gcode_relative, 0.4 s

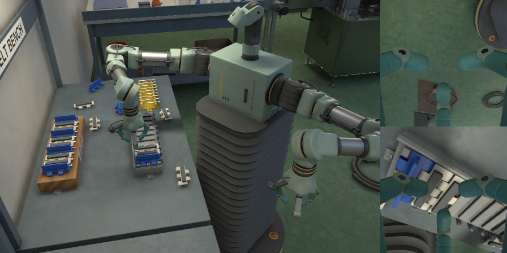R 443 -227 115, -3 -3 -100, -56 -83 4, 38, tips 0 -27 133, 23 13 132, -23 14 133. L 360 420 170, 0 0 -100, 0 -100 0, 38, tips 0 27 133, 23 -13 132, -23 -14 132. Base. Camera 1052 660 942, -59 -56 -58, -69 73 -1

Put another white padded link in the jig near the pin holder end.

T1 G91 G1 X19.9 Y-96.5 Z20.5 A1.3 B-0.9 C4.0 S38.0
T2 G91 G1 X-0.2 Y-0.8 Z0.4 A0.0 B0.0 C0.0 S38.1
